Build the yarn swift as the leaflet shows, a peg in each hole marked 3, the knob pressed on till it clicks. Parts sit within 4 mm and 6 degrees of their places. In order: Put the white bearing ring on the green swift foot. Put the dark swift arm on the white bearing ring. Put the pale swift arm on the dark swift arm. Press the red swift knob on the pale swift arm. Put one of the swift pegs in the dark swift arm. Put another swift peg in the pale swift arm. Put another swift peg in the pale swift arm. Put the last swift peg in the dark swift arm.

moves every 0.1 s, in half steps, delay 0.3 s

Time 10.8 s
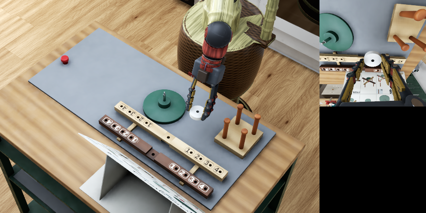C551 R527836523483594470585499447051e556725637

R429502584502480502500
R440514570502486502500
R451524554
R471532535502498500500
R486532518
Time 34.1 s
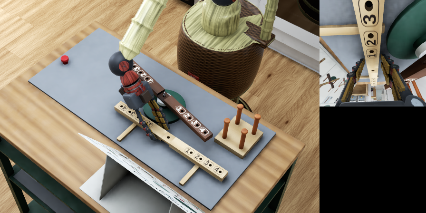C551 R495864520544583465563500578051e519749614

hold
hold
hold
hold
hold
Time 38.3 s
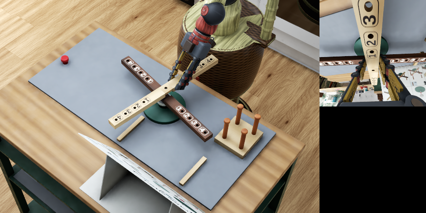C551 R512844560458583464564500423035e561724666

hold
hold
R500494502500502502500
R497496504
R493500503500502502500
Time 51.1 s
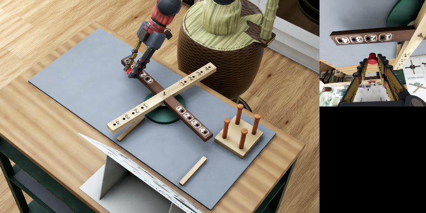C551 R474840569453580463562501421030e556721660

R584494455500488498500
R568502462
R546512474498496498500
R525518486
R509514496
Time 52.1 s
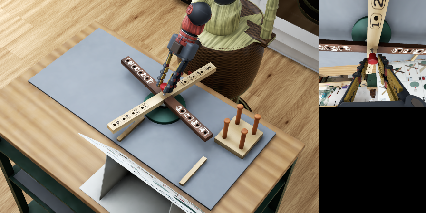C551 R501840552460581457573500431030e559723662

R499496504
R497496506
hold
R499498504
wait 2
R500498502
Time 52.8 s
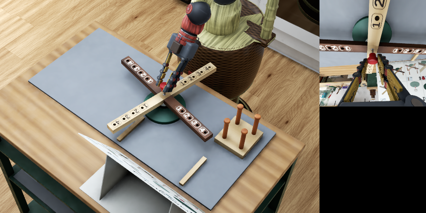C551 R501840553460581457573500431030e559723662

R502504502500500502500
R502508502
R502508502
R502506502
R500504502
R500502502
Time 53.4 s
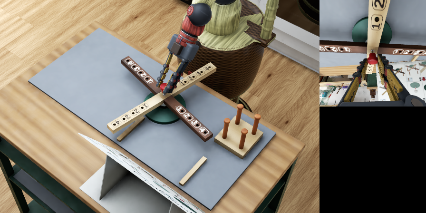C551 R501842553459580457572500431030e559724661

R499504504
R501508504
R501510504500500500500
R500506502
hold
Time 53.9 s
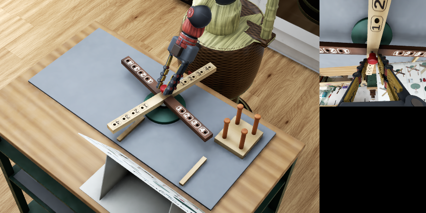C551 R501843553459580457573500431030e559725661

hold
hold
R501498504
R501502504
R501506504
R501510504
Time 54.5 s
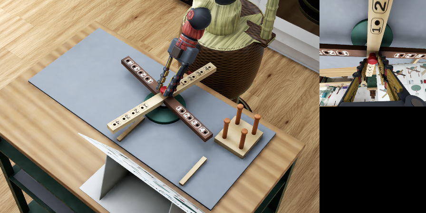C551 R501845553459580457573501431030e559726660

R501514504
R501516506
R501520506
R503524507
R503526507
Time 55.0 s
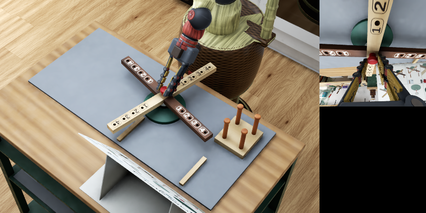C551 R501846553458580457572500431030e559727660

R503526507
R503528507
R500498502500500500500
R502496502504500499500
hold
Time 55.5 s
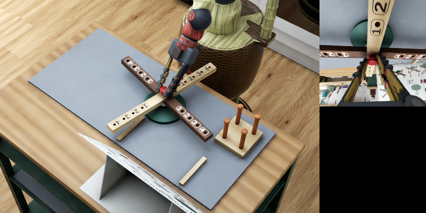C551 R501847553458579456572500431030e559728660

hold
hold
R502498502500500502500
R502496502
R502494502502500500500
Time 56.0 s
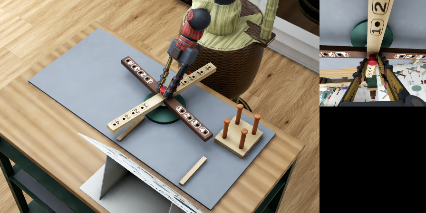C551 R501847553459580457572500431030e559726660

R502492502
hold
hold
R501494504
R501496504
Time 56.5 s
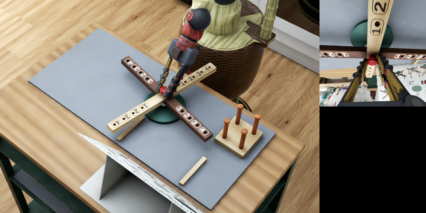C551 R501847553459581457572500431030e558726659

hold
hold
R500496502500500500500
hold
hold
hold
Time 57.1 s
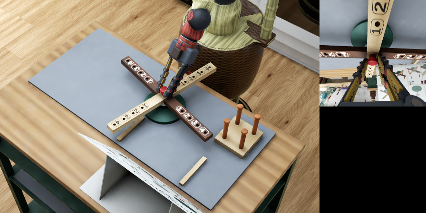C551 R501847553459581457572500431030e559726660

R500496502500500500514
hold
hold
hold
hold
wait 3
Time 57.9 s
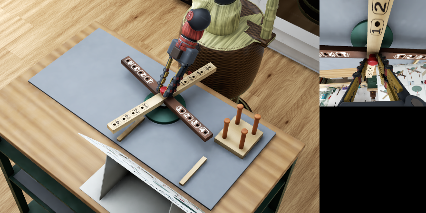C551 R501847553459581457572500431031e558726659

R499498504
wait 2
R501478504500500502500
R507460505
R524458505
R542474504500498500500
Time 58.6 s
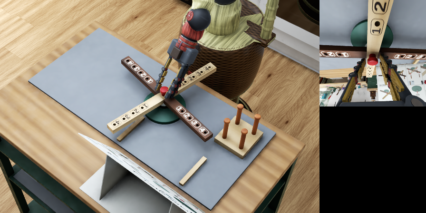C551 R501847553459581457572500431044e558726659

R567488503502496498500
R587492500502492498492
R606496502503490496500
R611500503505488495500
R614502501505488495500
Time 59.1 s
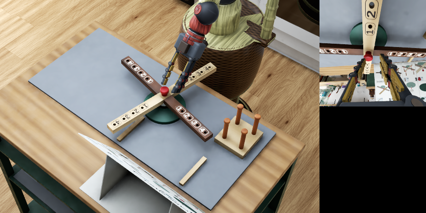C551 R509840553459581457573501432044e561724665

R614506499505486495500
R615508497505486495500
R613506495505486493500
R614508489505486493500
R611512485505486493500
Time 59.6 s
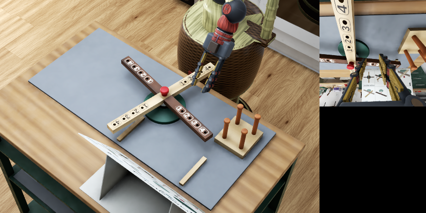C551 R536840553464583456579502439036e561725670

R602516477505488495500
R587518470503490494500
R560522461
R535524458501496496500
R511520461
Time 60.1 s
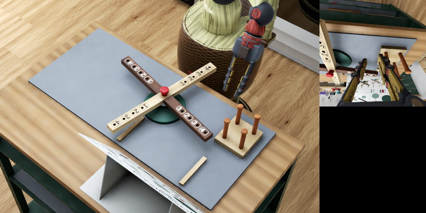C551 R563843550471586457585502447036e561725663

R497514471
R494506487
hold
hold
R492510488
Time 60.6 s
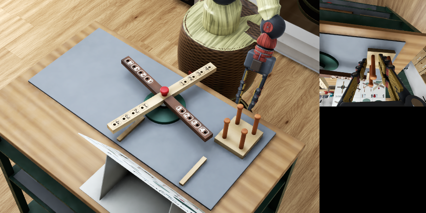C551 R572849540474587457587501450036e565727651

R483522472498500500500
R477532463
R478526465
R481522474
R487514481
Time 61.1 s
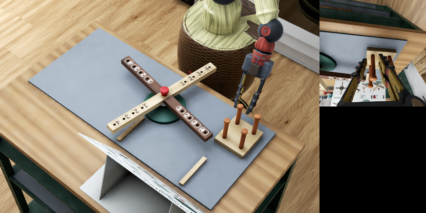C551 R570852537475587457587501450036e566728647

R493506493
R498500500
hold
R500496502500500500472
hold
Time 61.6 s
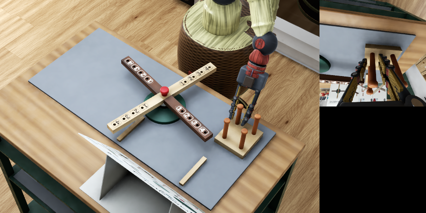C551 R566858530475586457587500450036e566731639

hold
hold
hold
hold
hold
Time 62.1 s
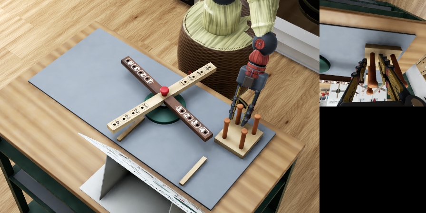C551 R566858530475586457587500450036e566731639

hold
hold
hold
hold
hold
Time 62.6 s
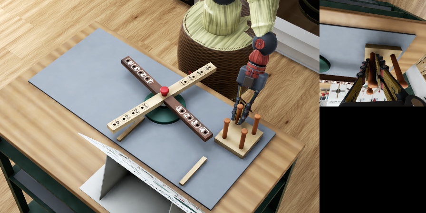C551 R566858530475586457587500450015e566731639

R499472504
R497446506
R488422510498498500500
R472420521500496500500
R449426533500490500500
R428438545500484500500
R415454553500480500500
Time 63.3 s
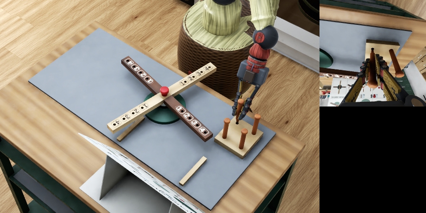C551 R565849530475586456587500451015e565728644

R410464556502478500500
R412476556502478502500
R414484555502478502500
R416492553502480502500
R417494551502480502500e508490520
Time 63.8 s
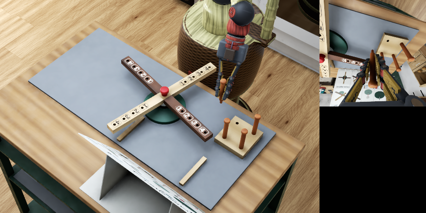C551 R548835541483586452593499464015e561720663

R414498555502480502500e513502515
R409498558500478502500
R407504562500476502500
R403502561501476504500
R403506561501476504500
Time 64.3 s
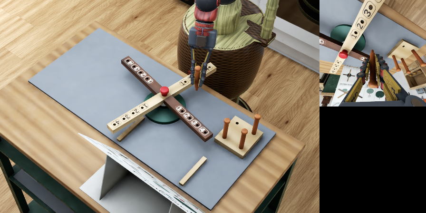C551 R527833553492586450598499481015e563718671

R403506561502476502500
R404506563502476502500
R404506563504476503500
R407508562504476503500
R411506558502480500500
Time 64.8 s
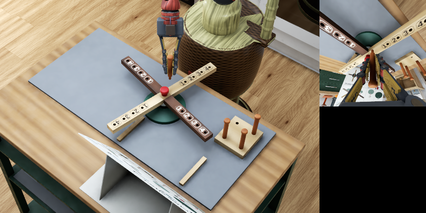C551 R504835568502586448600499502015e564721668

R418506554502486500500
R432506546
R446506537
R465506526
R478506518
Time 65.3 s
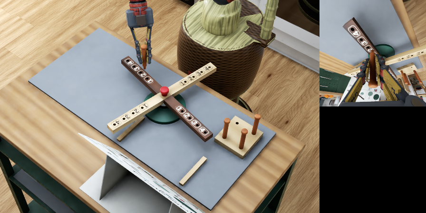C551 R481836582511586449598499520015e551723660

R490502508
hold
hold
hold
hold
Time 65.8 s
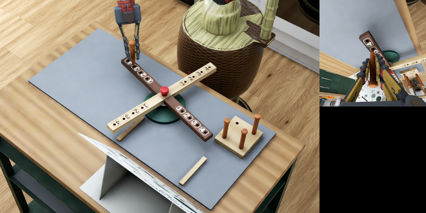C551 R472838587511586450598500521015e546724659

hold
R502498500
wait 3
R504498503
R506502501498500502500
R508504502496500501500
R506506503
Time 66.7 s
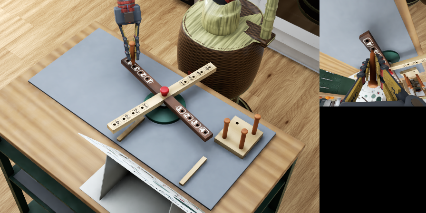C551 R472838587511586451598500521015e546724658

R502506502
R502506502
R502504500
R502504502
R502506502
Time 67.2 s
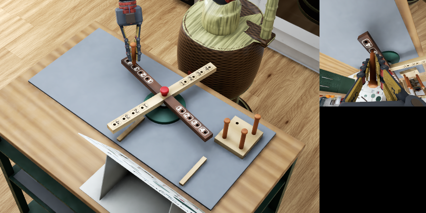C551 R473840587511585449598500521015e546724659

R500510502
R500510502
R500510502
R502508502
R502506502
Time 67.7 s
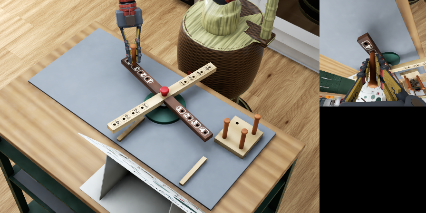C551 R473842587511585449598500521015e545725658

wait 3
R502498500500500500517
hold
hold
R502496502
hold
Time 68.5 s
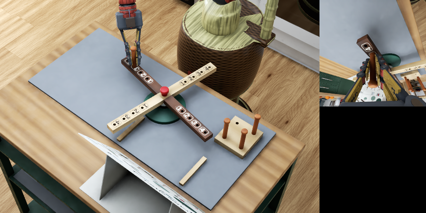C551 R473844587511585449598500521015e544726658

hold
Re498510498
hold
hold
hold
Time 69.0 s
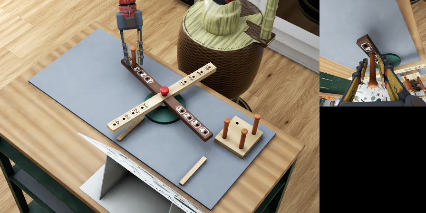C551 R473844587511585449598500521032e544726658

R497474516
R496450530
R496422544
R501416547500498500500
R513416539
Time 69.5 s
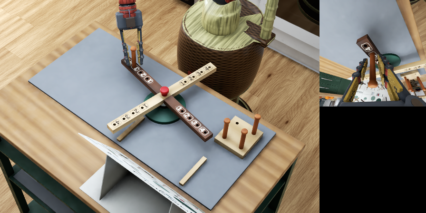C551 R473844588511585449598500521032e544726658

R530430522500498500504
R558446497500498498500
R580462477500496498500
R597482460
R604496449498496500500
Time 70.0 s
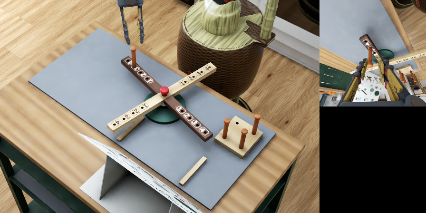C551 R474825597510585448598501521032e557722664

R603508442498494500500
R601514440498494498500
R598520437498494498500
R598524437
R596528437496496497500
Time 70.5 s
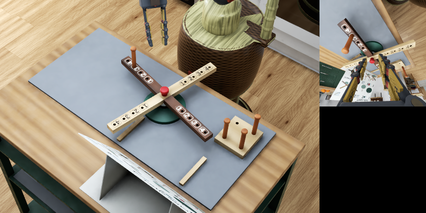C551 R497821587511585449597501524036e571722672

R596528437496494497500
R596530437496494497500
R594530435496494497500
R594530435
R594530435496496497500
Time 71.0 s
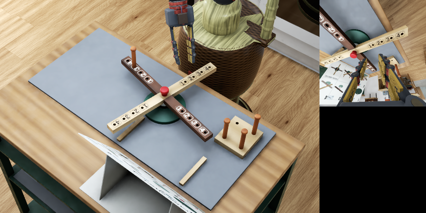C551 R521828571514585449596501528036e571723678

R596530437496494499500
R594530436
R594530435496494497500
R594530435
R589530438498496498500
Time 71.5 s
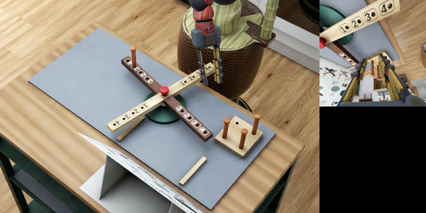C551 R544836554516584449595501531036e563723673

R583526440498496498500
R569522446
R556520454
R538514462
R523512474
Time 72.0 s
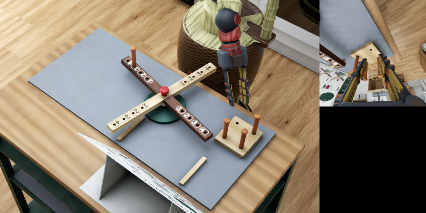C551 R567844538518584449594501534036e560723656

R511504486
R505500497
hold
hold
hold
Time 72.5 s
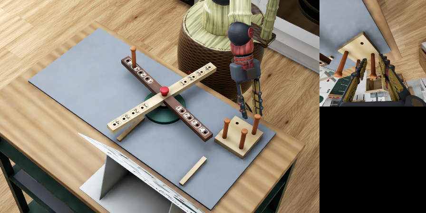C551 R576849529519584449594500535036e561725646

hold
R497496504
R497496504
hold
hold
R507510487
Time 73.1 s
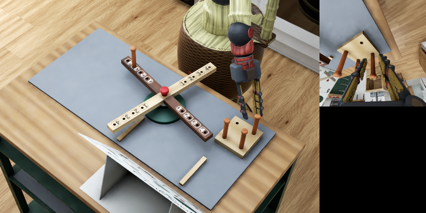C551 R576849529519584449594500535036e561725646

R512524472498500502500
R515536462
R515534462
R514524470
R510516481
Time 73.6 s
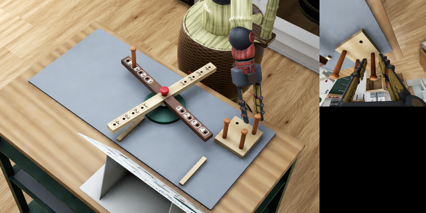C551 R577852525519584448594501535036e561726642

R506506491
hold
hold
R499496504500500500472
hold
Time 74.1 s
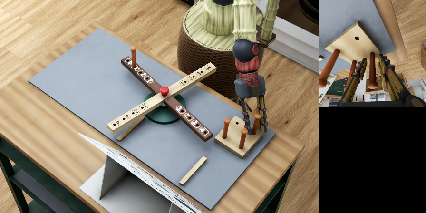C551 R580858519518583448594501535036e562730633

hold
hold
hold
hold
hold
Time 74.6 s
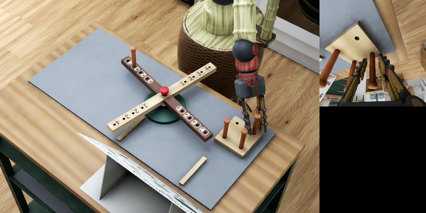C551 R580858519518584448594501535032e562730633

hold
hold
hold
hold
hold
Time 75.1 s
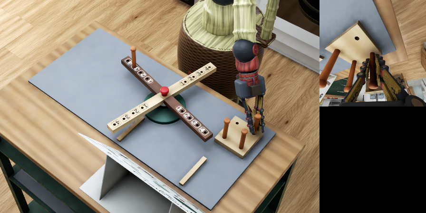C551 R580858519518584448594501535015e562730633

R500470502
R497442504
R487410506500502500500
R473404513500504498500
R448408518500510498500
R426428527500516500500
R404452533500520500500
R393472537502522502500
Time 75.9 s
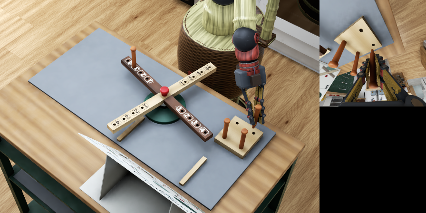C551 R577844519518583448594500534015e562723640

R385488537502524502500
R383498537502524502500
R382504532500524500500
R381506528502524500500
R378506519502524502500
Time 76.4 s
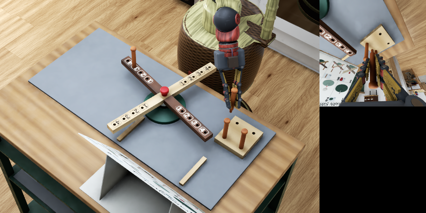C551 R555833527510583445598500518015e559719652

R377504513502524502500
R376504507500526502500
R377504503500526502500
R379504495500524502500
R378504489500524502500
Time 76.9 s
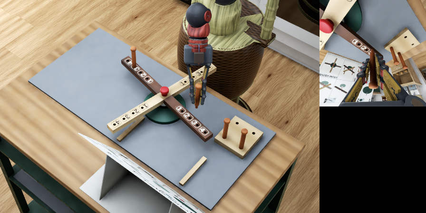C551 R526834532500584445600499499015e556720652

R379504485500524502500
R381504483500524502500
R385502484500520502500
R393502486500516502500
R407500486500510502500
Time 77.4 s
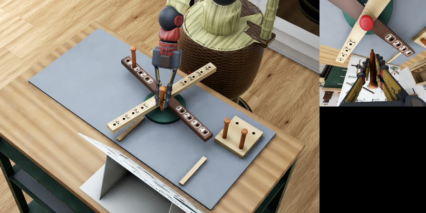C551 R496836529489584446598499480015e548722643

R423500489500506502500
R444502493
R462504497
R480502500
hold
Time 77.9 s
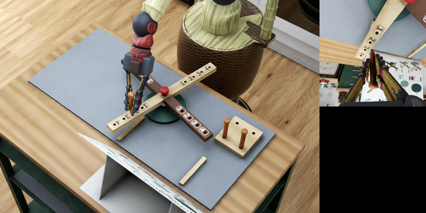C551 R471837524483584448595500469015e537726633

hold
hold
hold
hold
R497500504
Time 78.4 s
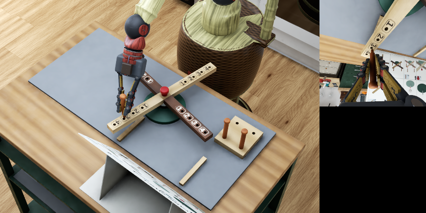C551 R466838524482584448595500468015e534727631

R495504505498500500500
R495508505
R497506506
R499504504498500500500
R502504502
R502504502
